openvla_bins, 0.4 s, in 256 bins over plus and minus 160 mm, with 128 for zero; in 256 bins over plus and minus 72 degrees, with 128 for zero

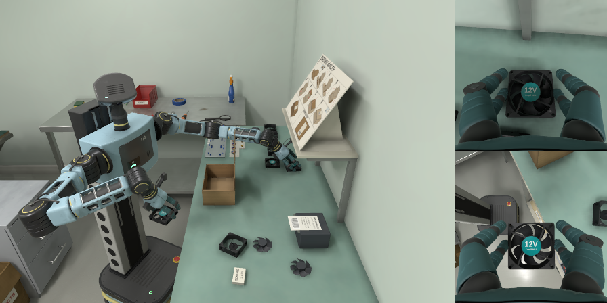R -236 217 1163, 23 56 80, 89 20 -40, 76, tips 19 -46 131, 19 46 131, -19 46 132, -19 -46 132. L 358 60 1643, 72 59 37, 4 49 -87, 74, tips 19 46 132, 19 -44 133, -19 -47 133, -19 45 132. Base. Camera 1698, -3 -87 -49

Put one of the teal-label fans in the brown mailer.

128 128 128 128 128 128 172 128 128 128 128 128 128 128 128 128 128 128 128 128 128 128 128 128 128 209 128 135 127 128 117 127 128 117 127 128 141 127 128 128 128
